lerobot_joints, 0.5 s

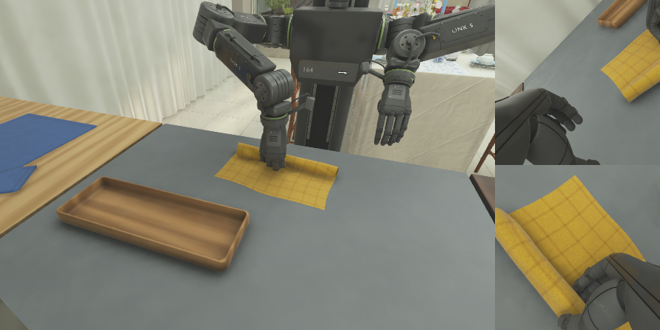R joints 102 23 -116 84 108 -67 53, 505 -63 23, -62 4 -78, 78 8 -62, 20, tips 14 21 105, 18 55 106, 4 52 105, -11 50 103, -23 49 92. L joints 122 52 -123 134 60 -65 87, 454 158 103, 0 0 -100, -100 5 0, 46, tips 12 -10 104, 18 -69 105, 3 -69 106, -11 -69 102, -23 -70 92. Torso joints 588. Base. Camera 1111 38 403, -79 -26 -55, -31 95 0
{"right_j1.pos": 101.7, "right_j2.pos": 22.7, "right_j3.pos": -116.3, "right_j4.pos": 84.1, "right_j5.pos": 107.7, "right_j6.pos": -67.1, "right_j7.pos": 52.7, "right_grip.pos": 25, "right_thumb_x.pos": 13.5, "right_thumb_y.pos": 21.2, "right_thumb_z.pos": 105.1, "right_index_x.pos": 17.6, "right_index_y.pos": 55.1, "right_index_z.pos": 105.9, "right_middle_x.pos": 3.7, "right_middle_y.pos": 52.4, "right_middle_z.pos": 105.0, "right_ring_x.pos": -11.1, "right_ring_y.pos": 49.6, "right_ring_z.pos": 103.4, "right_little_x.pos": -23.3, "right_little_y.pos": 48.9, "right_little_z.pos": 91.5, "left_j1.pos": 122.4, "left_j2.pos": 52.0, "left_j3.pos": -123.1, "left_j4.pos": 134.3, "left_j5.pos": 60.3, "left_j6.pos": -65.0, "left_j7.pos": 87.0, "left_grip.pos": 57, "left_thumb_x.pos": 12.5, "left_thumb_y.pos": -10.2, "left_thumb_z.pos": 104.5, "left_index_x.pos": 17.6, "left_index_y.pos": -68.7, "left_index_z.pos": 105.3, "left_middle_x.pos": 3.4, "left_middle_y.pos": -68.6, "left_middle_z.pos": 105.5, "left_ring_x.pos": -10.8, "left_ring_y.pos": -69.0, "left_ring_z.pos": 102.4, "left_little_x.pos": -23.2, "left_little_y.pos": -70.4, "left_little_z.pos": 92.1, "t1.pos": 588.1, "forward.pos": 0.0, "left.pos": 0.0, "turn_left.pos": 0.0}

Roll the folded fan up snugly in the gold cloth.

{"right_j1.pos": 106.6, "right_j2.pos": 24.8, "right_j3.pos": -120.1, "right_j4.pos": 94.9, "right_j5.pos": 91.5, "right_j6.pos": -57.7, "right_j7.pos": 66.3, "right_grip.pos": 36, "right_thumb_x.pos": 12.3, "right_thumb_y.pos": 17.4, "right_thumb_z.pos": 104.3, "right_index_x.pos": 17.6, "right_index_y.pos": 62.2, "right_index_z.pos": 105.2, "right_middle_x.pos": 3.6, "right_middle_y.pos": 61.5, "right_middle_z.pos": 105.0, "right_ring_x.pos": -10.6, "right_ring_y.pos": 61.3, "right_ring_z.pos": 102.3, "right_little_x.pos": -23.4, "right_little_y.pos": 63.5, "right_little_z.pos": 91.6, "left_j1.pos": 122.3, "left_j2.pos": 52.0, "left_j3.pos": -123.1, "left_j4.pos": 134.2, "left_j5.pos": 60.4, "left_j6.pos": -65.0, "left_j7.pos": 86.9, "left_grip.pos": 57, "left_thumb_x.pos": 12.6, "left_thumb_y.pos": -10.0, "left_thumb_z.pos": 104.5, "left_index_x.pos": 17.5, "left_index_y.pos": -68.9, "left_index_z.pos": 105.4, "left_middle_x.pos": 3.4, "left_middle_y.pos": -68.8, "left_middle_z.pos": 105.5, "left_ring_x.pos": -10.8, "left_ring_y.pos": -69.2, "left_ring_z.pos": 102.4, "left_little_x.pos": -22.8, "left_little_y.pos": -70.0, "left_little_z.pos": 92.0, "t1.pos": 588.1, "forward.pos": 0.1, "left.pos": -0.1, "turn_left.pos": 0.0}
